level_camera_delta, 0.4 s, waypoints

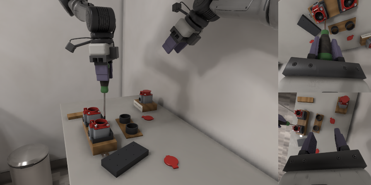R 121 26 643, -48 74 47, 70 -1 72, 50. L -108 124 561, 7 100 -2, 15 1 99, 29. Base. Camera 372, 1 30 95, 100 -4 0

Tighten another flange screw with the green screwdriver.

R500500500500500499500 L500494501501456499471 B500500500
